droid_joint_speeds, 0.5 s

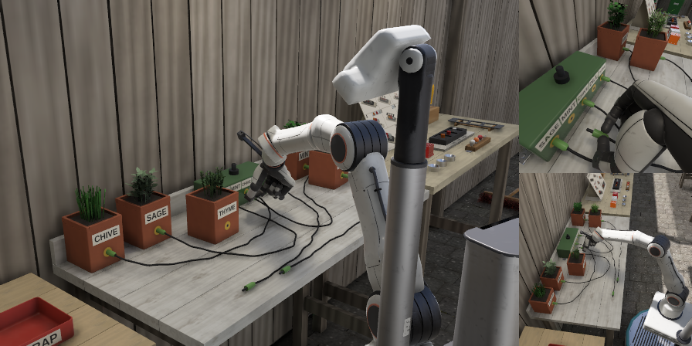R joints 9 26 84 -34 40 72, 815 -126 905, 38 29 -88, 42 -90 -11, 1, tips 24 45 155, 27 72 157, 10 64 89, -15 60 80, -31 60 72. Torso joints 350. Base. Camera -609 769 1573, 80 -51 -33, -54 -84 0

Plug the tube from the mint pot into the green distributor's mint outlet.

[-0.02, 0.12, -0.17, -0.13, 0.15, 0.14, 1.00, 0.000, 0.000, 0.000, 0.000, 0.000, 0.000, 0.000, 0.000, 0.000, 0.000, 0.000, 0.000, 0.000, 0.000, 0.000, 0.000, 0.000, 0.000, 0.000]
